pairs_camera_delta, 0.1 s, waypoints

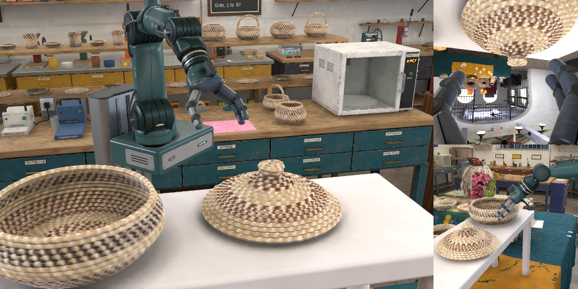R 8 -50 921, 36 87 -34, 85 -16 50, 90, tips 0 -52 122, 10 52 123, -10 52 123. Camera 1751, -2 -94 -34

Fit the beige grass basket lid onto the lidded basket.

position x=+40 y=+18 z=-19 rotation rx=-4.4 ry=+3.6 rz=-2.4 grip=+1 thumb thumb_x=+0 thumb_y=+0 thumb_z=+0 index index_x=+0 index_y=+0 index_z=+0 middle middle_x=+0 middle_y=+0 middle_z=+0
